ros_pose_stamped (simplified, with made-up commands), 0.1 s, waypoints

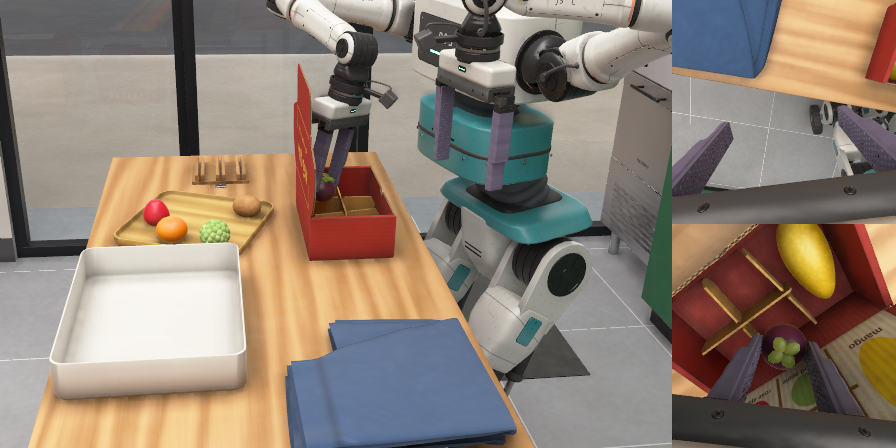R 402 1 100, 20 -7 -98, 87 47 15, 53. L 339 365 249, 0 0 -100, 0 -100 0, 128. Base. Camera 1058 1345 691, -41 -81 -41, -90 44 3
right_pose: {position: {x: 0.4020, y: 0.0005, z: 0.1002}, orientation: {x: 0.514, y: 0.851, z: 0.023, w: 0.106}}
right_gripper: {position: 0.0528}
left_pose: {position: {x: 0.3389, y: 0.3646, z: 0.2489}, orientation: {x: -1.000, y: -0.001, z: 0.000, w: 0.000}}
left_gripper: {position: 0.1280}
base: {forward: 0.0000, left: 0.0000, turn_left: 0.000}

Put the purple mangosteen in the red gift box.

right_pose: {position: {x: 0.4032, y: 0.0033, z: 0.0600}, orientation: {x: 0.466, y: 0.879, z: 0.015, w: 0.104}}
right_gripper: {position: 0.0514}
left_pose: {position: {x: 0.3389, y: 0.3650, z: 0.2487}, orientation: {x: -1.000, y: -0.001, z: 0.000, w: 0.000}}
base: {forward: 0.0000, left: 0.0001, turn_left: 0.000}
